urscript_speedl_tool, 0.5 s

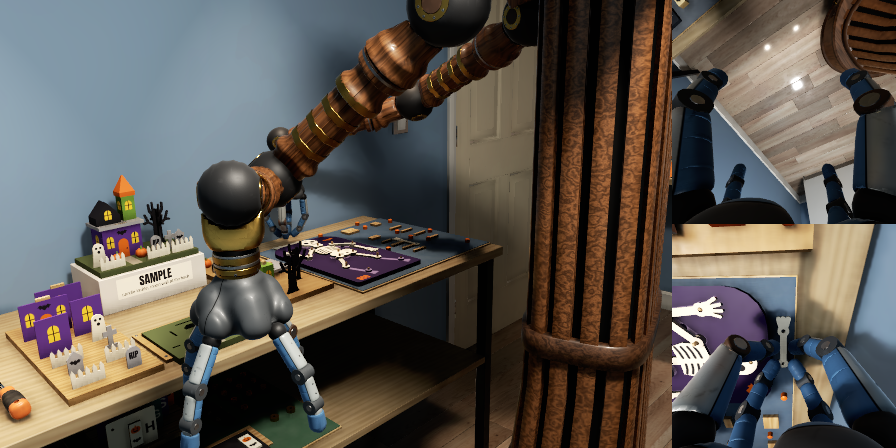R -175 502 1811, 0 100 0, 6 0 100, 24, tips 0 -22 179, 22 0 179, 0 22 179, -22 0 179. L -136 432 729, 0 100 0, 53 0 85, 195, tips 0 110 179, 110 0 179, 0 -110 179, -110 0 179. Base. Camera 559, -1 26 97, 100 4 0

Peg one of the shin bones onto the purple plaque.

speedl(in_tool([0.001, 0.000, 0.055, 0.00, 0.00, 0.02]), a=5) # right
rq_move(223) # right
set_thumb([0.000, 0.000, 0.000]) # right
set_index([0.000, 0.000, 0.000]) # right
set_middle([0.000, 0.000, 0.000]) # right
set_ring([0.000, 0.000, 0.000]) # right
speedl(in_tool([0.000, 0.000, 0.000, 0.00, 0.00, 0.00]), a=5) # left
rq_move(0) # left
set_thumb([0.000, 0.000, 0.000]) # left
set_index([0.000, 0.000, 0.000]) # left
set_middle([0.000, 0.000, 0.000]) # left
set_ring([0.000, 0.000, 0.000]) # left
set_base([0.000, 0.000, 0.000])
